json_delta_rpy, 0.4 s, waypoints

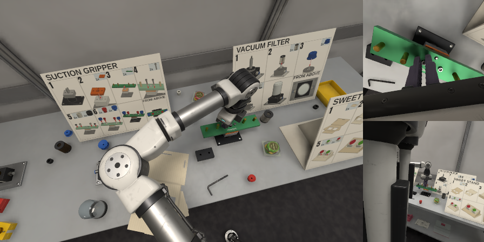R 591 -317 97, 0 0 -100, 24 -97 0, 8. Base. Camera 445 -16 655, 41 -27 -87, -60 -80 -4

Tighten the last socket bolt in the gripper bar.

{"arm": {"position": {"x": 0.1, "y": 0.4, "z": 1.0}, "rotation": {"roll": 0.2, "pitch": 0.2, "yaw": 0.0}, "grip": 0.21}, "base": {"forward": -0.1, "left": 0.1, "turn_left": 0.0}}
